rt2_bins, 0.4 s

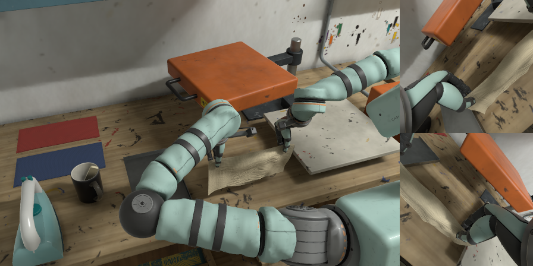R 443 72 137, -19 0 -98, 98 1 -19, 1, tips 13 28 105, 18 42 105, 3 42 106. L 445 278 136, -19 0 -98, -98 1 19, 2, tips 13 -31 103, 17 -45 105, 3 -46 105. Camera -271 556 832, 75 -24 -61, -32 -95 -1

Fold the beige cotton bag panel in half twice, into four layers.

0 103 129 130 128 149 127 255 128 128 128 128 128 128 128 128 128 102 130 131 129 149 129 254 128 128 128 128 129 128 128 128 128
